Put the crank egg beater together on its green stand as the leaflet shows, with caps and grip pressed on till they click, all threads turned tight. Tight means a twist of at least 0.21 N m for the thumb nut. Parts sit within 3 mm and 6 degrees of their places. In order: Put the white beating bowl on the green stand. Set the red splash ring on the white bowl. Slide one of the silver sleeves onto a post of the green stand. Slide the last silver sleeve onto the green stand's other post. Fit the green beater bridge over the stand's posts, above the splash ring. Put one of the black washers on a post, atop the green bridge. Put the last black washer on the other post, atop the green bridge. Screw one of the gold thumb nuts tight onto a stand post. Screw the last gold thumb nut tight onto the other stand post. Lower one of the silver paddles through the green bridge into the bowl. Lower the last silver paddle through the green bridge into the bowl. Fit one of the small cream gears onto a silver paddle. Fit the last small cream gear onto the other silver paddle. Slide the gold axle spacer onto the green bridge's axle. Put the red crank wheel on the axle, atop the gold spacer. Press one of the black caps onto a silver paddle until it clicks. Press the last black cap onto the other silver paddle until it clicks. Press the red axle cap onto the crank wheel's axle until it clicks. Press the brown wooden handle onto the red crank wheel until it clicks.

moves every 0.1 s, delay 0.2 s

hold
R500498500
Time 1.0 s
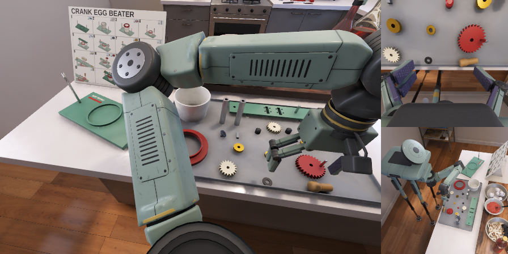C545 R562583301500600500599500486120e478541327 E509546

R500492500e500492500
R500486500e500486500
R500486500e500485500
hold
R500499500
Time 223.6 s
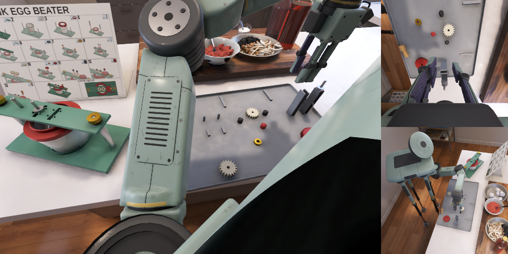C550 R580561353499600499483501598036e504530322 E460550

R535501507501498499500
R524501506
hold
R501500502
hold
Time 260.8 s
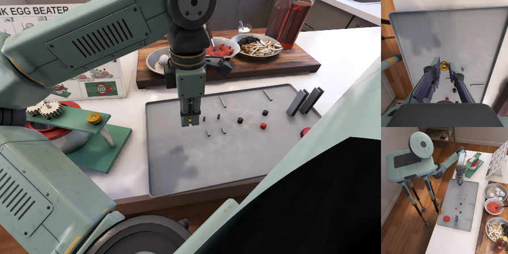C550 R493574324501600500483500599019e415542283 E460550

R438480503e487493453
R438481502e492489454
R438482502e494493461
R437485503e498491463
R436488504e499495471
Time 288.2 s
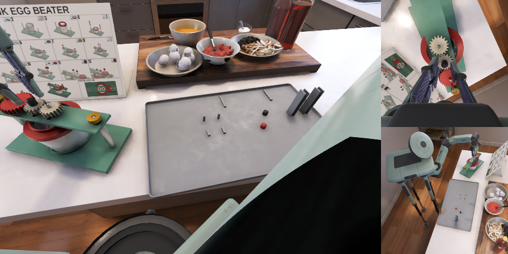C550 R408556325500600499450499414027e411532243 E460550

R550503509
R554513509
R555514509
R556513509e502497516
R555513509e497507525
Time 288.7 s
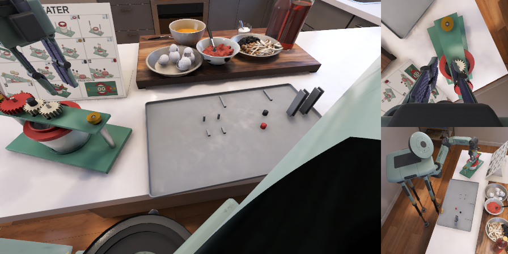C550 R433556329499600499450498414030e414527248 E460550

R555514510e499506528
R554514510e501507532
R555513509e504506535
R557514509e505510541
R555514509e508509542
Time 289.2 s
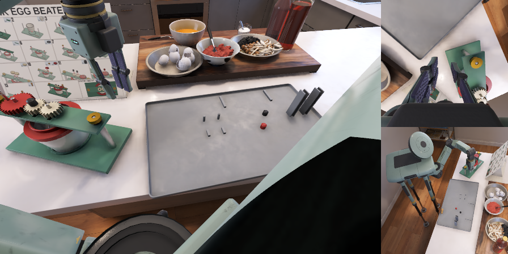C550 R461563335499600499450498414030e415529263 E460550

R555513510e513504541
R555513510501500499500e516506543
R554513509e520505542
R555513509e524507545
R554512509e527508544
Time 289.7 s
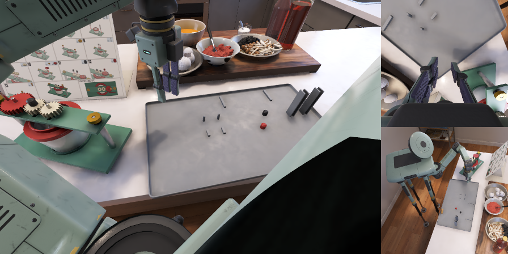C550 R490570340499600499450499414030e422532286 E460550

R554512509e531504540
R554513510e534506539
R553513509e536511539
R555513509e539508535
R554513510e541502528
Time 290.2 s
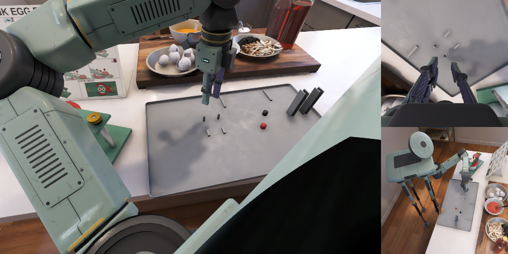C550 R519577345499600499450499414030e440536309 E460550

R555513509e544499525
R554513509e545501522
R554513510e546502519
R551512510e544504516
R548511509e542506514
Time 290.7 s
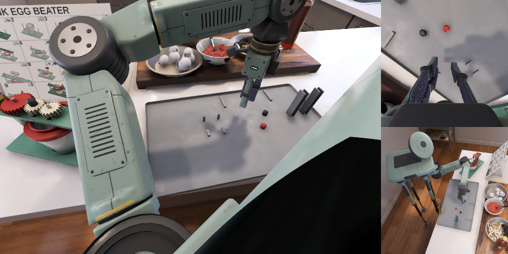C550 R548584350499600499450499414030e463537322 E460550

R536510507
R524509505
R512505503
R504502501501500499500
hold
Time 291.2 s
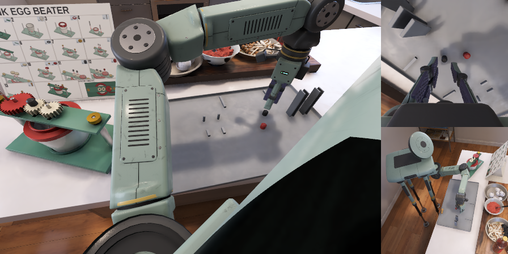C550 R565589353499600499450499414030e479539327 E460550

hold
hold
hold
R499509499
R498519498
R498523499
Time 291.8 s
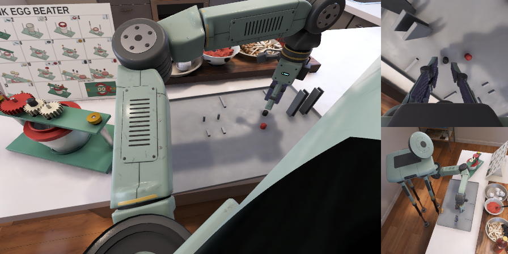C550 R565589353500600500450500413030e479540327 E460550

R499521500
R500514500
R500507500
hold
R500500500
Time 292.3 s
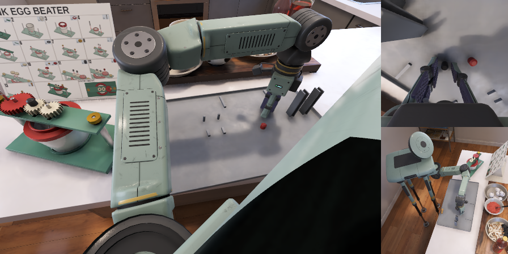C550 R564599353500600500450500413030e477543329 E460550

R500500500500500500470
hold
hold
hold
hold
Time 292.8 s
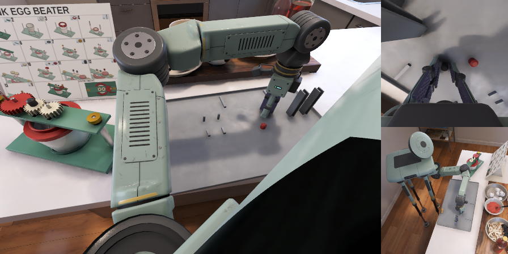C550 R564599353500600500450500413016e477543329 E460550

hold
hold
hold
hold
hold
